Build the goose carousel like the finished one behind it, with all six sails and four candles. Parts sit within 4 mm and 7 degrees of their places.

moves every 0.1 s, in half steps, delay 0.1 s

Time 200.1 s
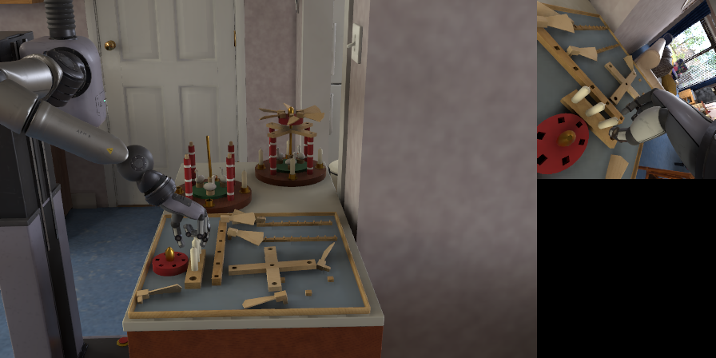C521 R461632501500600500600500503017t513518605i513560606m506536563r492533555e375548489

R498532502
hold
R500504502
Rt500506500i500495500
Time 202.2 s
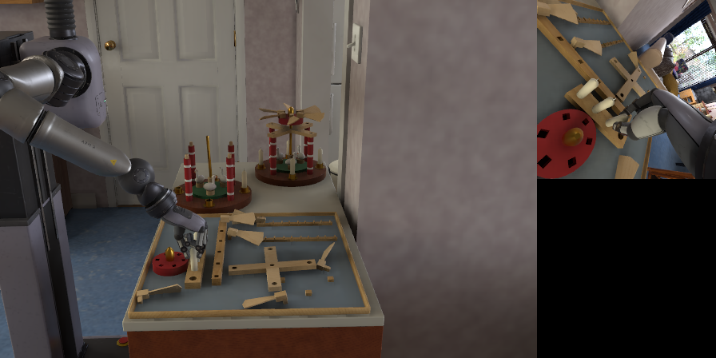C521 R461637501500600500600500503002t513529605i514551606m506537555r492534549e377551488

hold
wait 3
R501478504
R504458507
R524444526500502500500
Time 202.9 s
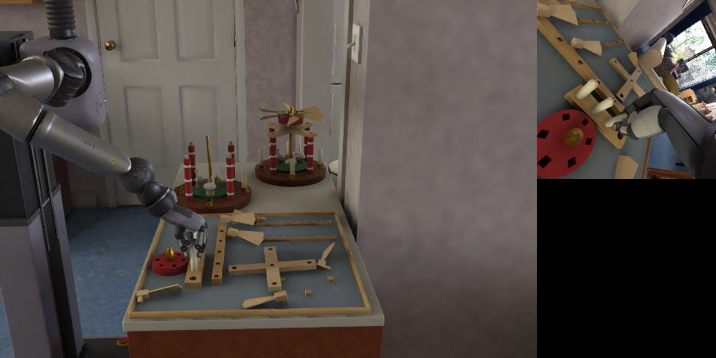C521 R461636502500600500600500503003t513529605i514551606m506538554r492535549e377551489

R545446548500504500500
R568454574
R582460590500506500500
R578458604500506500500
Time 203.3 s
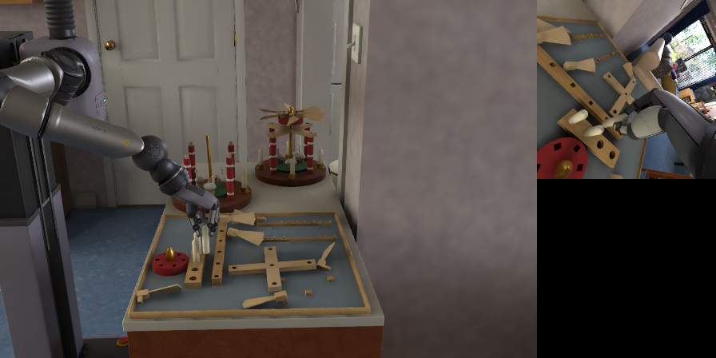C521 R468627510500600500600500501003t513529605i514551606m506538554r492535549e378552488

R568456613500508500500
R547450621500508498500
R529448625500508498500
R513442626500508498500e574540522
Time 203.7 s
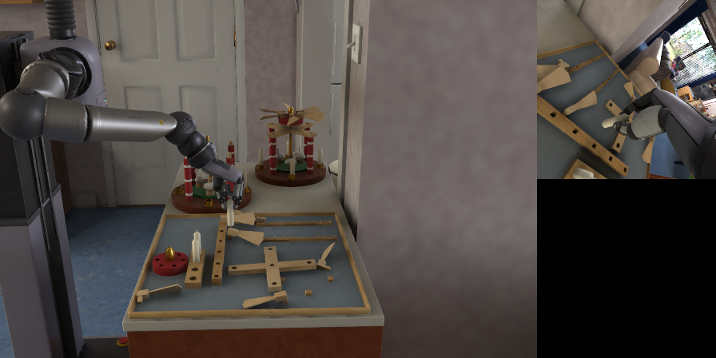C521 R479620529500600500600500496003t513529605i514551606m506538554r492535549e392560489

R501438624500508500500t502509497i501491497r500501499
R488434623t502511497i501489497m500500499
R481430618500506500500t502512496i501488496r500501499
R475428617498506500500t502514495i502486495r500501499
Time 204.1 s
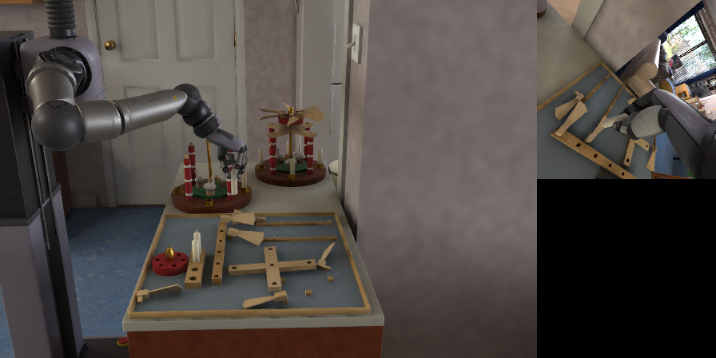C521 R479609550500600500600500492002t513529605i513551606m506538554r492535548e404567493

R471430618498506500500t502515495i503485495m500500499
R468434621498506500500i503485494e604516569
R466440621500506500500t501515495e604502579
R464448626500508500500e606476589
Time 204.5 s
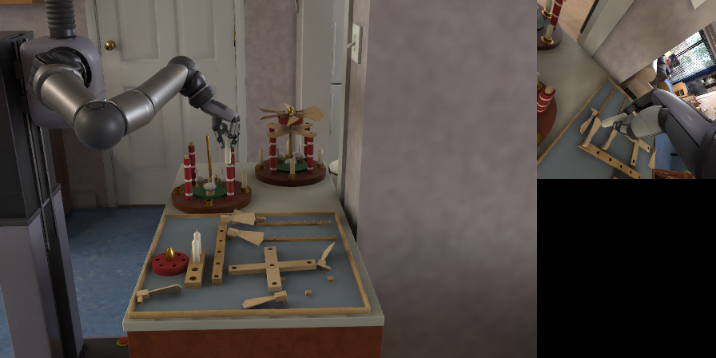C521 R474598570501600499599499489002t514530605i514550606m506538553r491536547e420569502

R465458628500508500500t501514495i501486495e602448598
R466476632t501515494i501485494e593434606
R468494633500506500500e581428616
R470518631500506500500e566432621
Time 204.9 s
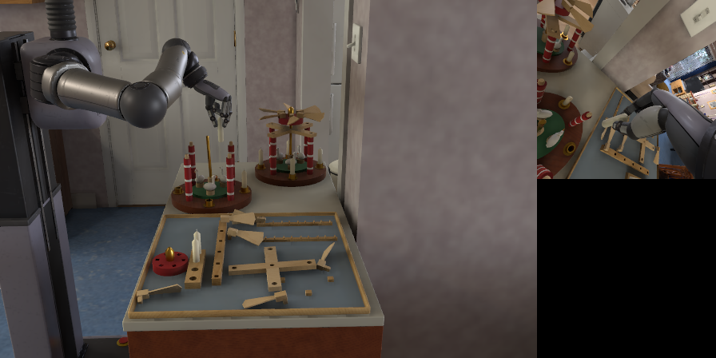C521 R468591592501600500599499485002t514530605i513550605m506538553r491536547e438563518

R471540626500508500500t501515495e553434628
R472568614500506500500e539450621
R476586601500506500500e526458619
R478598590500506500500e519482613
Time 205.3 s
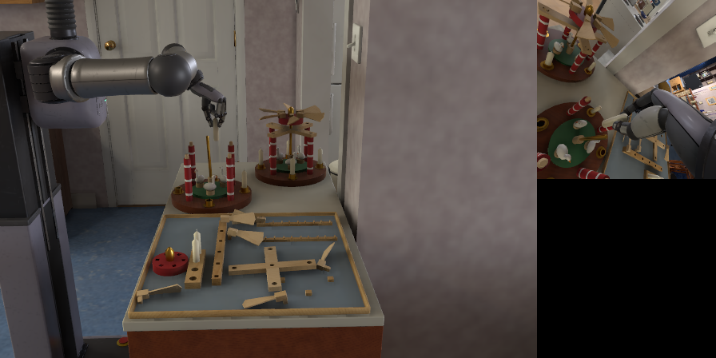C521 R463599612501600499598499481002t514529605i513550605m506538553r491536547e448552540

R478604584e513514605
R480606580500504500500e508548600
R482604571500504500500
R486590552
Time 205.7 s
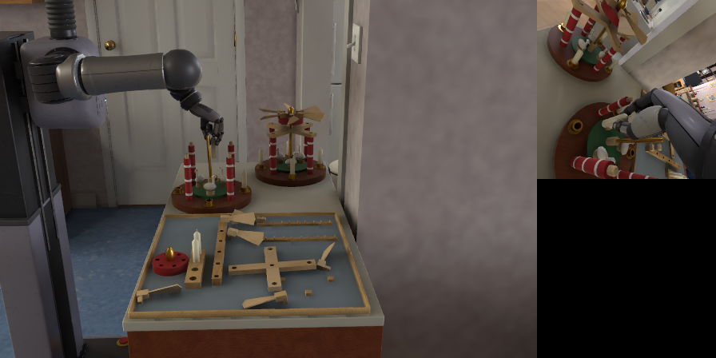C521 R460617627500600498597499478002t514529605i513550605m506538553r491536547e451553559

R491574528
R496544511502500500500
Rt500511497i502489497
R498504500t499507498i501493498
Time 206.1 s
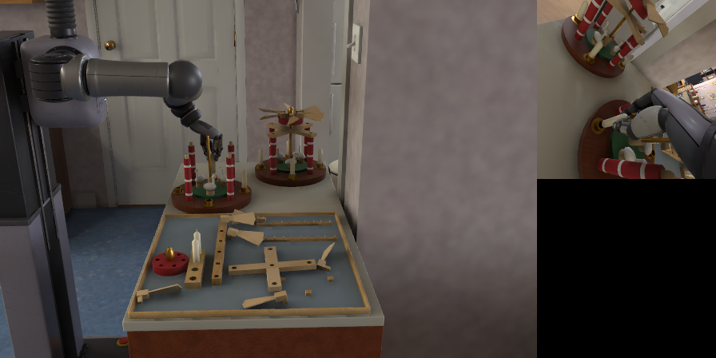C521 R459629632501600499597499476002t514529605i513550605m506538553r491536547e450560568

R498500500m500500501
Rt500508498r500499501
hold
R498502500
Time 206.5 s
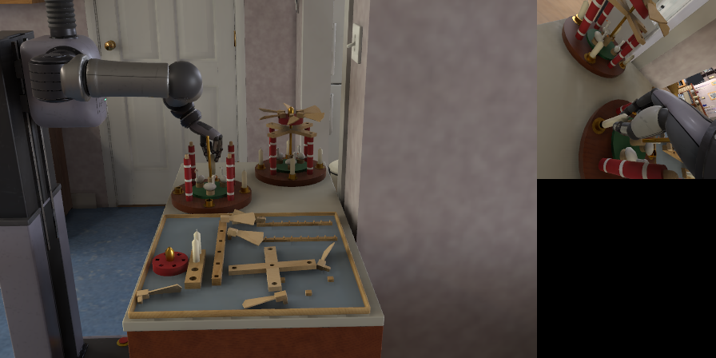C521 R459629632501600499597499477002t513529605i513551606m506538553r492536548e450561568

R498504500
R498506500
R498506500
R498506500
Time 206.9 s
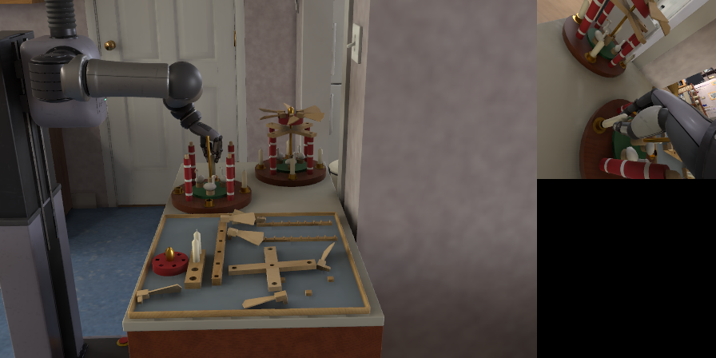C521 R458630632501600499597499477002t513529605i513551606m506538554r492535548e450561568

R498506500
R500504500
R500504500
R500504500
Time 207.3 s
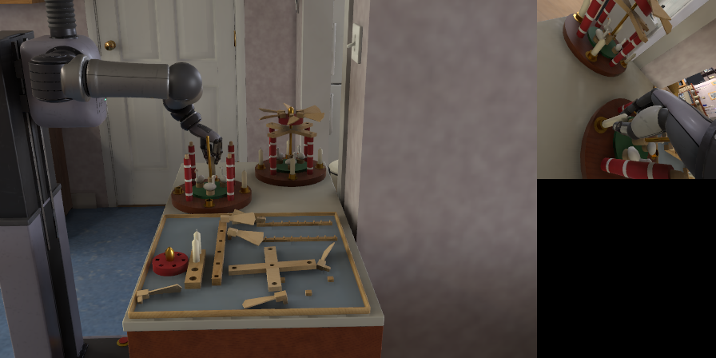C521 R458631632501600499597499477002t513529605i513551606m506538554r492535548e450562568

R498506500
R498508502
R498510502
R500510500
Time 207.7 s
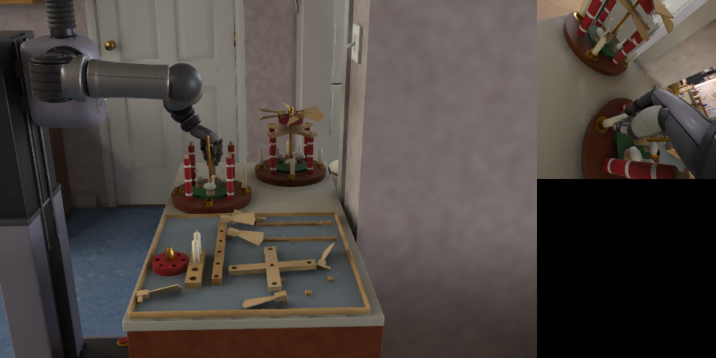C521 R458632632500600499597499476002t513529605i513551606m506538554r492535548e450562568

R500510500
R498510500
R498510500e500512498
hold
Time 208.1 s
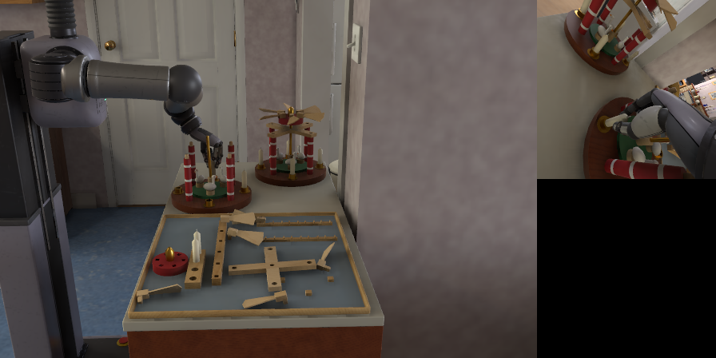C521 R458634632501600499597499477002t513529605i513551606m506538554r492535548e450563569

hold
Rt501508497i501491497m500500501
Rt501507498
hold
Rt501506498i501494498
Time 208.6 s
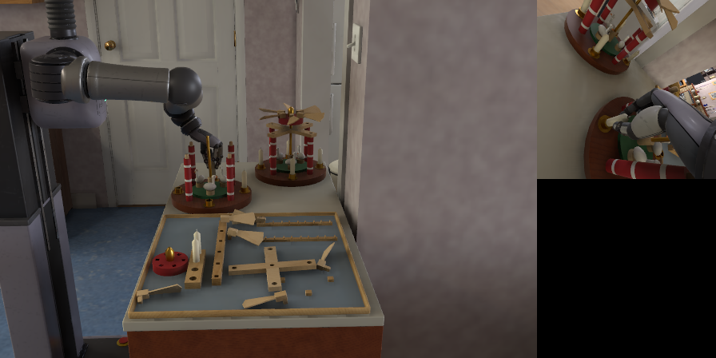C521 R458635632501600499597499477002t513529605i513551606m506538554r492535548e450564568

Rt500502500i500498500
Rt500499500i500501500
Rt500498500i500502500
Rt500497500i500503500
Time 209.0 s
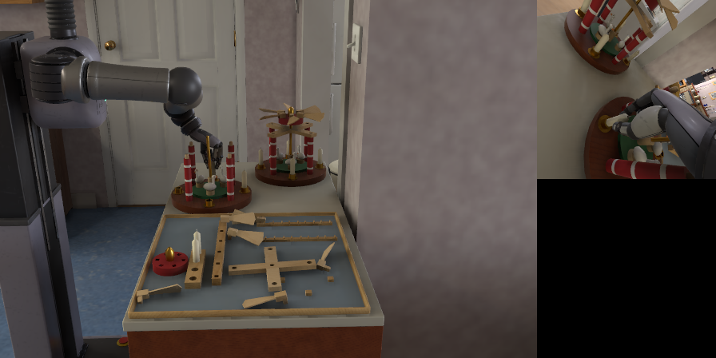C521 R458635632501600499597499477004t513528605i513552606m506538554r492535548e450564568

Rt500496500i500504500
Rt500493500i500505500m500499503r500499503
Rr500499505
Rm500500505
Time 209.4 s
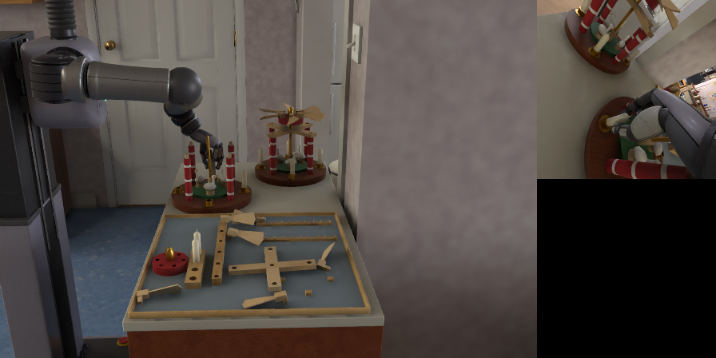C521 R458635632500600499597499477010t513524605i513556606m506537555r492535549e450564568

Rm499500505r500499504
hold
Rr500500502
R500496500m500500501
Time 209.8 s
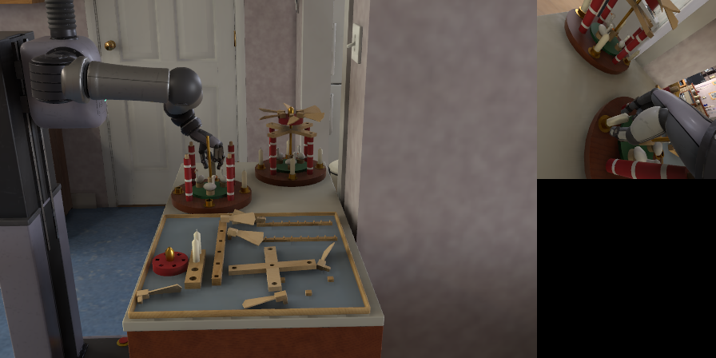C521 R458635632500600499597499477015t513520605i513559606m505537561r492533555e450564568

R500478500
R500456498t500498500i500502500
R500430488
R501410473500502498500e507454462
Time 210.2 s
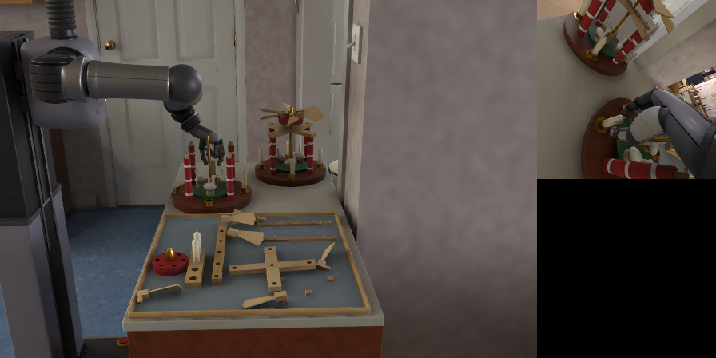C521 R459631632500600499597499477016t512519605i513560606m505537562r492534555e450563568

R503396453500504498500
R503386436500506500500e498424429
R505386423500506500500e489408418
R503390416500506500500e481414408
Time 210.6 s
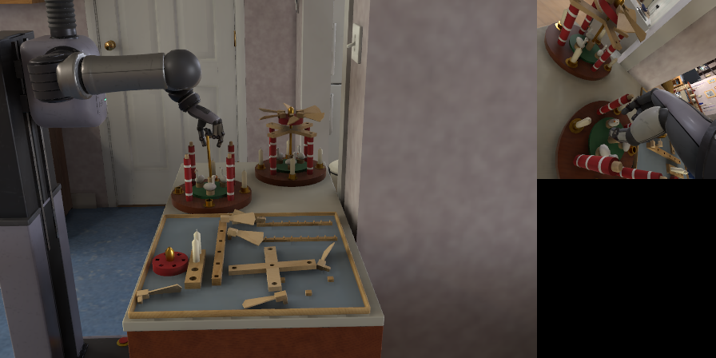C521 R459613623501600499597499474017t512518605i513560606m505537562r492534555e451553559

R502410400500508500500e473436395
R501438384498508502500e465462379
R502472369498508502500e456488366
R505500364500508500500e446506364
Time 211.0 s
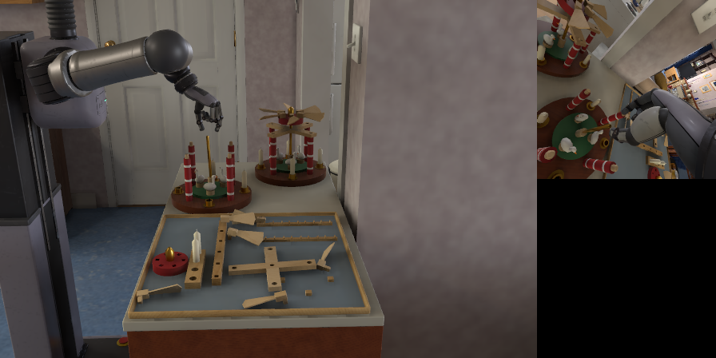C521 R460599606501600499595499470017t512518605i513560606m505537562r492534555e447541542

R511522365500510500500e438522368
R516538368500508500500
R521550373498508500500
R523558375498508500500
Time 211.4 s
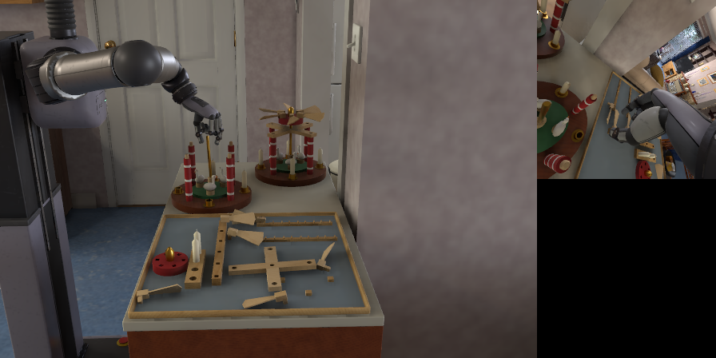C521 R462603582501600500594499466017t512518605i513560606m505537562r492534555e437543519

R520560376500508500500
R513558375500508500500e396548411
R503554373500506500500
R492550371498508500500
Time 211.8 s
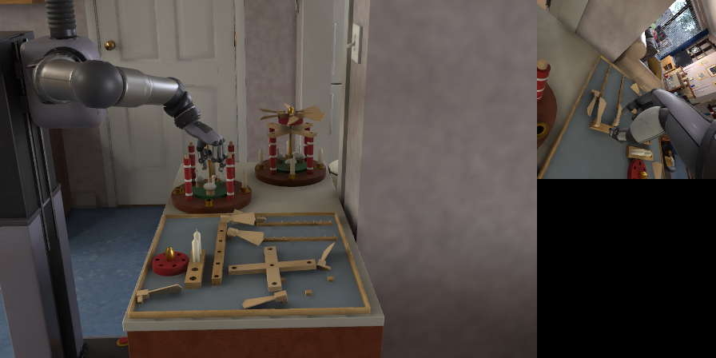C521 R466613561500600500592500462018t512518605i513560606m505537562r492534555e421550502

R483546369500508500500
R480540369500508498500
R479528366500508498500
R480518363500508500500
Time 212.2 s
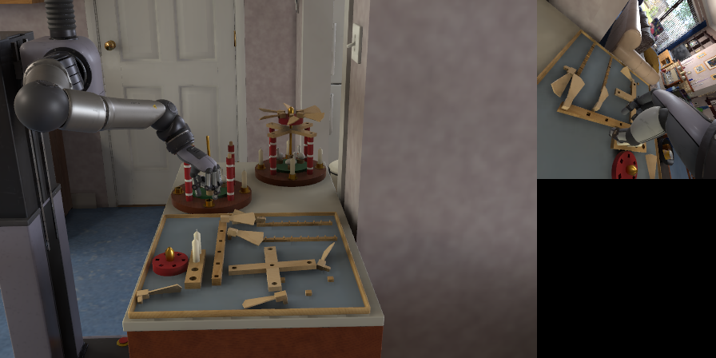C521 R464621538500600501591500458018t512518605i513560606m505537562r492534555e399557491

R481510365500508500500
R483510375500508500500
R487524409
R493538444498504500500
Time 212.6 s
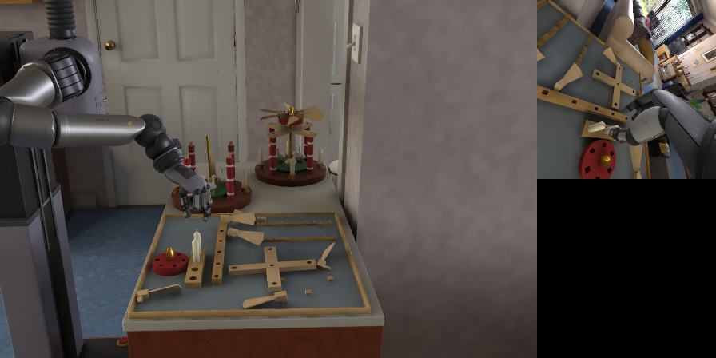C521 R461623515500600501589500454018t512518605i513560606m505537562r492534555e377563488

R498536478
hold
hold
hold
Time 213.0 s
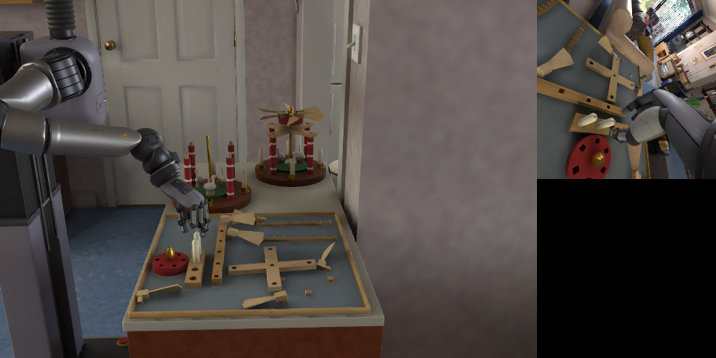C521 R460628510500600500588500453018t512518605i513560606m505537562r492534555e374564489

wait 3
R502498502
hold
R502498502
hold
hold
R500516502
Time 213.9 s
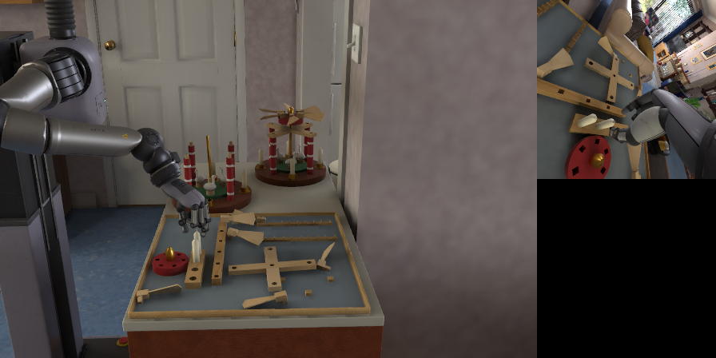C521 R460628510500600500588500453018t512518605i513560606m505537562r492534555e374564489

R503532504
R503546504
R503546504
R500532502
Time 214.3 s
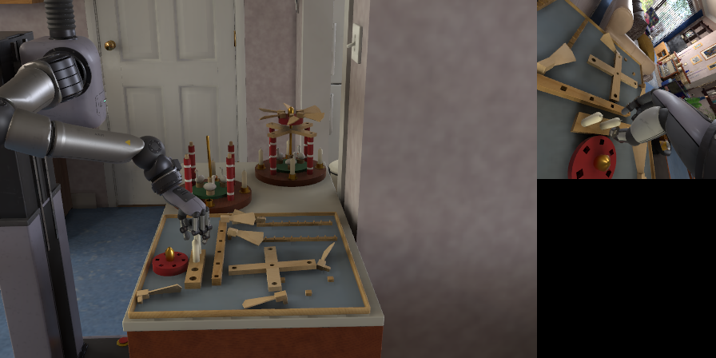C521 R461634511500600500588500453018t512518605i513560606m505537562r492534555e376564488

R498516502
hold
Rt500506500i499494500
Rt500507500
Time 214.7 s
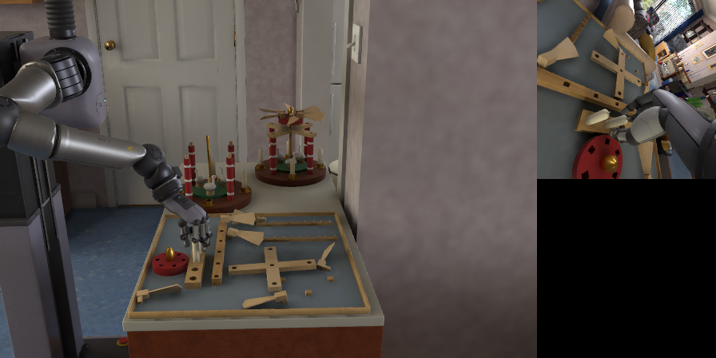C521 R461637511500600500588500452017t512518605i513560606m505537562r492534555e378563488

Rt500507499i500493499
Rt500506499i501492499
Rt500505500
hold
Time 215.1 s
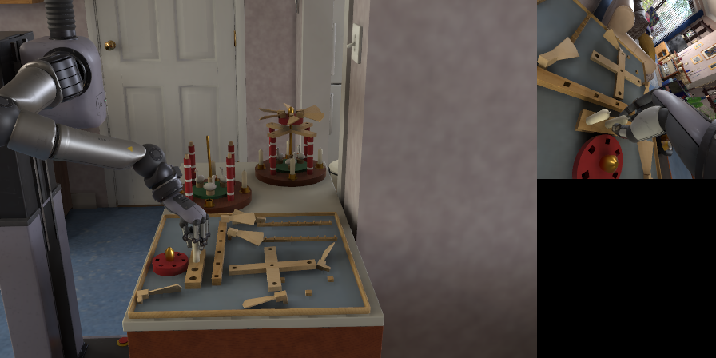C521 R461637511500600500588500453005t513526604i513551605m505537562r492534555e378563488

Rt500502499
Rt501507497i501492497m500500499r500500498
R502500502t501512495i502487495m500500497
Rt501512496r500500497
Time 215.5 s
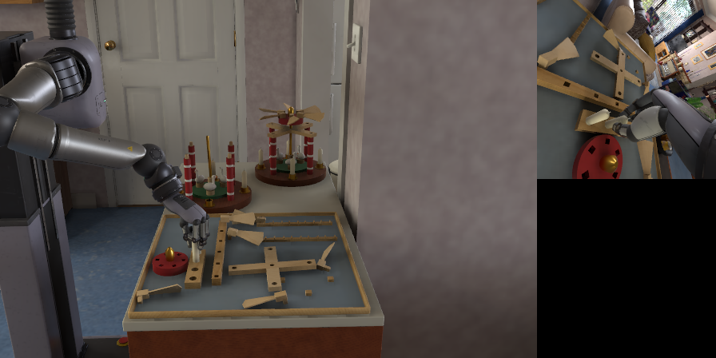C521 R461637511500600500588500453003t513528604i513550605m505537561r492534554e378563488

Rt501513496i502488496m500500497
Rm500500497r500500498
Rr500500498
Rm500500497r500500498
Rt501508498i501492497r500500498
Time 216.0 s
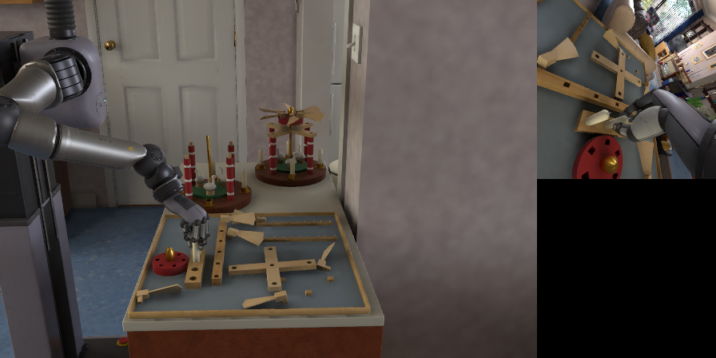C521 R461637511500600500588500453002t512528604i513549605m505537557r492534551e379563488

Rt501504499i501495499m500500498r500501498
Rm500501498
Rr500501499
hold
hold
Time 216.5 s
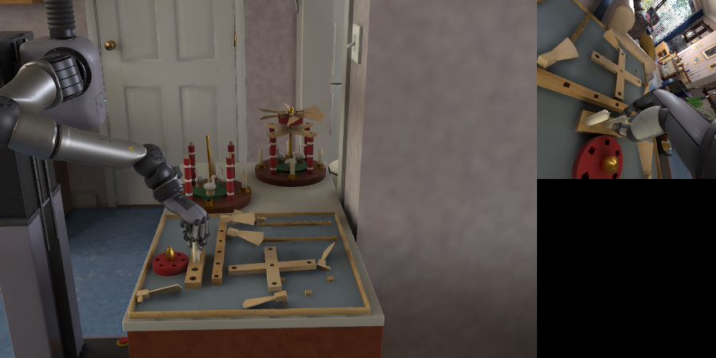C521 R461637511500600500588500453004t513527604i514550606m505538554r492535548e379563488

hold
R498500502
R498502500
Rm500499501
hold
Rt501506499i501494498
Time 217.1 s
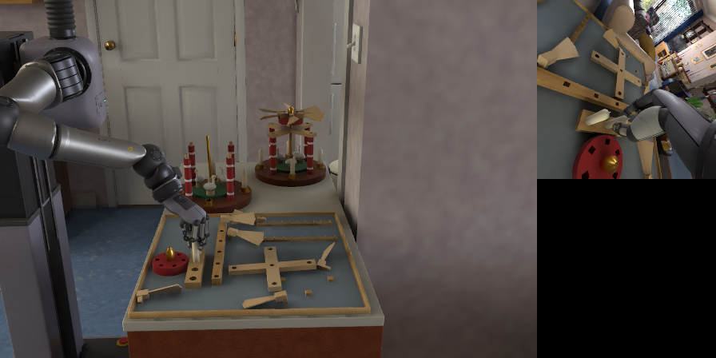C521 R461637511500600500588500453003t513527604i514550606m505537554r492535548e378563488

Rt501508498i501493497
Rt501509497i501491497m500501499r500501499
R500496502t501512496i501490496
R500480502t501513496i502488496m500501498
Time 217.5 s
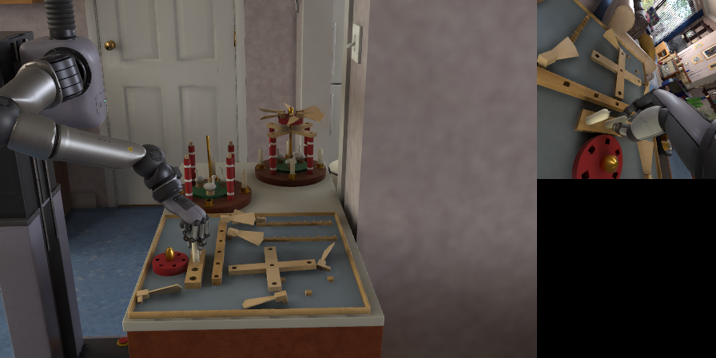C521 R461637510500600500588500453003t513528604i513549605m505538554r492536548e378563488

R504460507t501510497i502489496r500500499
R522452528500496500500t501506498i501494498
R542456555500494500500t500504499i500495499m500499500
R556468585500490500500m500499501r500500501
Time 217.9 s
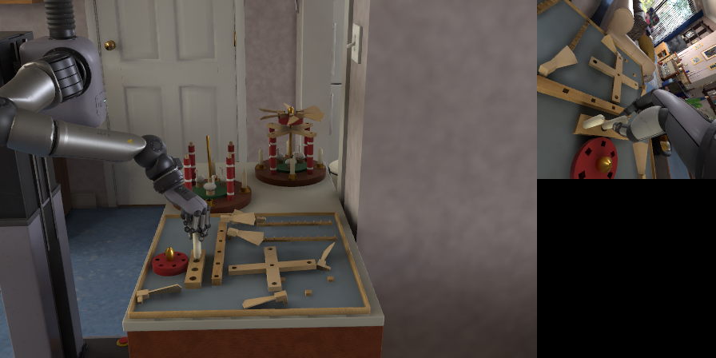C521 R462631513500600500588500453003t513528604i514549605m505538553r492536547e377563488

R555478607500488500500i501495498
R531484624500486500500t501507499i501493498m500500501
R504486632500486500500t501509498i501492498
R483488636500488500500t501510497i501491497e593484526
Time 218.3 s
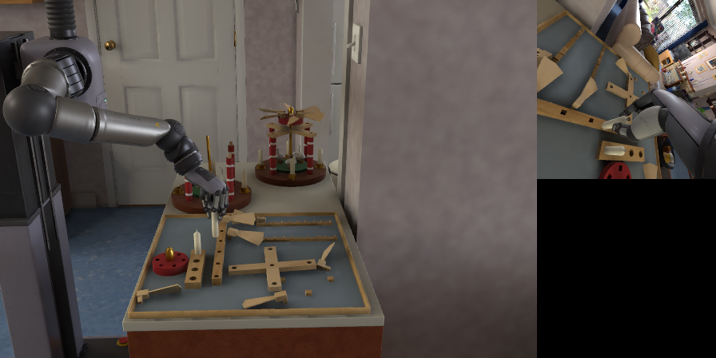C521 R470627531500600500592500460003t513527605i513550605m505537554r492536548e394559490

R475488636500488500500t501511496i502489496m500500499e597488535
R475490638500488500500t501512496i502488495r500500499e606492548
R477490637500488500500t501513496i502487495
R477490637500488500500t501514495i502486495
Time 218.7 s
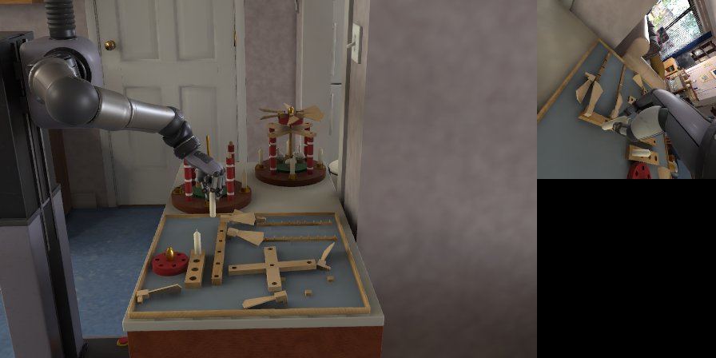C521 R466626553500600500594500466002t513528604i513549605m505537553r492536547e411556495

R477488635500488500500t502514495
R474490632500488500500
R474496624500488500500e589508598
R480514594500490500500
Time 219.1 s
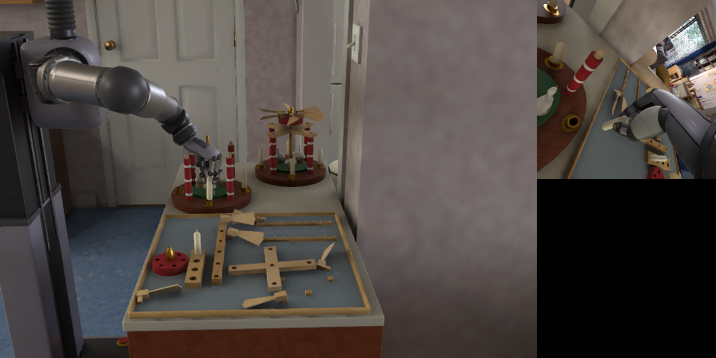C521 R462624576500600499596500473002t513529604i513549605m505537553r492536547e431554509

R487530558
R495528526
Rt501509497i502490496
R498506502t501505499i501494498
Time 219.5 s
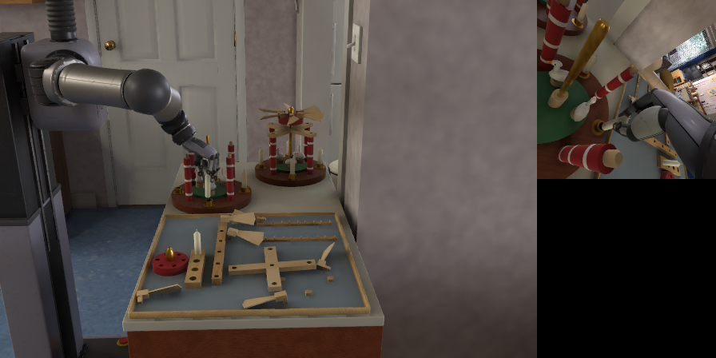C521 R460628586500600499597500476002t513529604i513549605m505537553r492536547e440557521

Rm500500501r500500501
Rt501506498
R498500502500500498500t501507498
R500502502501500496500
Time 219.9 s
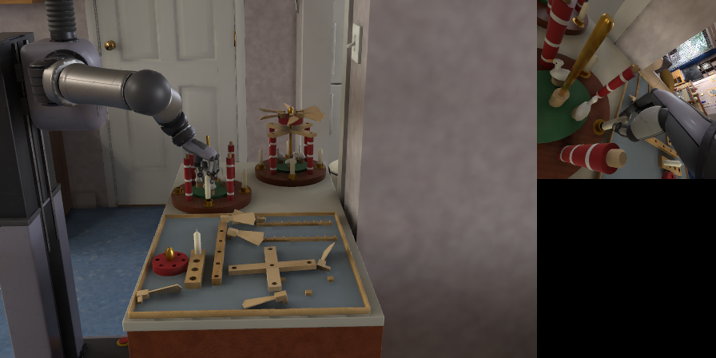C521 R460629586500600500597500476003t513527604i513549605m505537554r492536548e440558521

R500506502501500494500
R500508500501500494500
R498508500
R498506500
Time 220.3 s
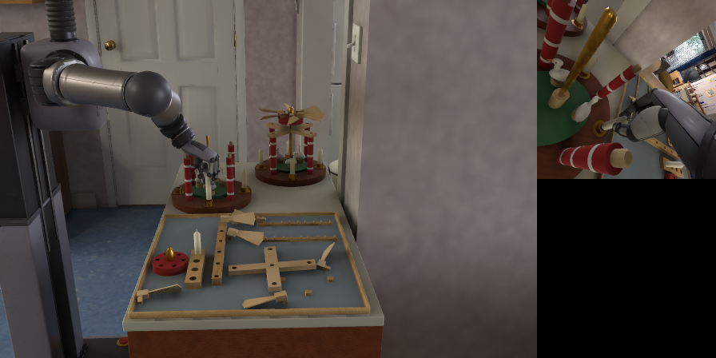C521 R460630586504600500597497476003t513527604i513549605m505537554r492536548e440559521

R498504502
R500504502
R500504502
R500506502
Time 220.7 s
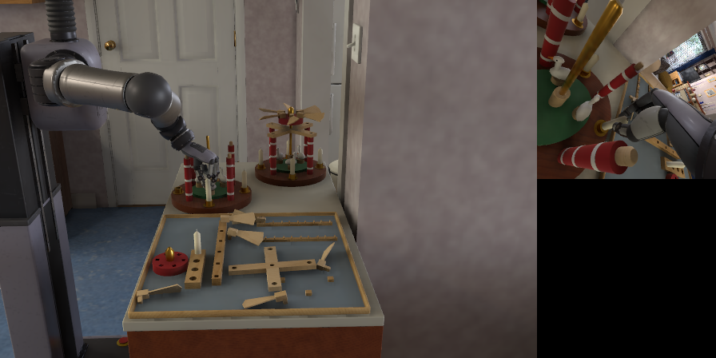C521 R460631586504600500597496476003t513527604i513549605m505537554r492536548e440559521

R498506502
R498508502
R498508502
R500510502
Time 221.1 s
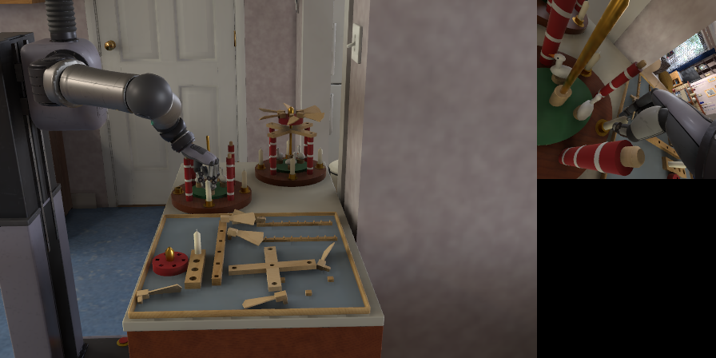C521 R460632586504600500597496476003t513527604i513549605m505537554r492536548e440560522

R500510502
R498510500
R498510500
hold
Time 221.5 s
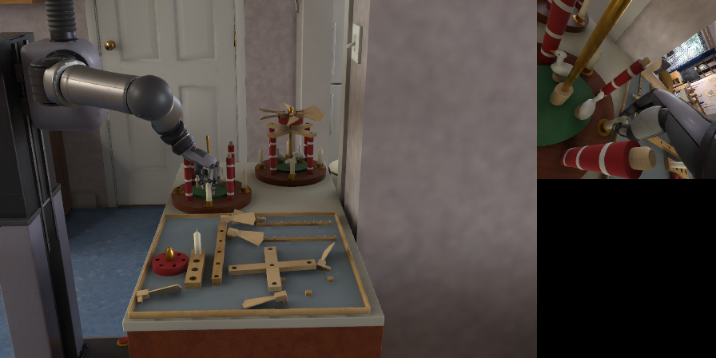C521 R460634586504600500597496476003t513527604i513549605m505537554r492536548e441561522

hold
R500500502t500508498i501492498m500500501
R498500502t500510497i501491497m500501500
Rm500500499
R498500502m500500499r500500499
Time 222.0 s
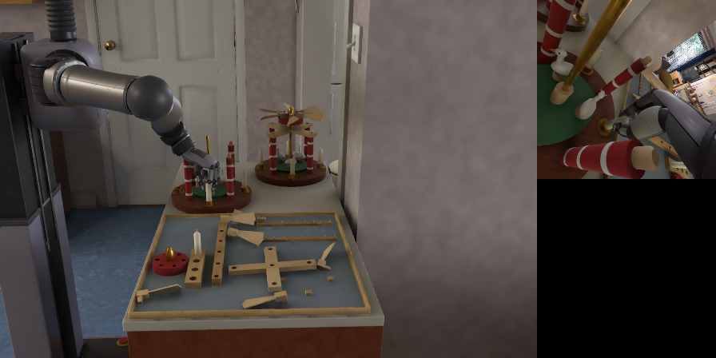C521 R460634586504600500597496476003t513528604i513549605m506538554r492536548e441561522

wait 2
Rt501509498
Rt501504499i501496499
Rt500499500i500501500
Rt500498500i500502500
Rt500497500i500503500
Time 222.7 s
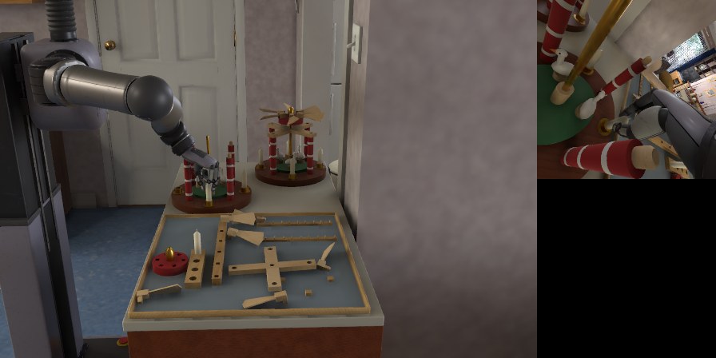C521 R460634586504600500597496476005t512527604i513550606m506538553r492536547e441561522

Rt500496500i499504500
Rt500495500i499507500m500500502r500499503
Rm500498504r500498505
Rm500499505r500498505
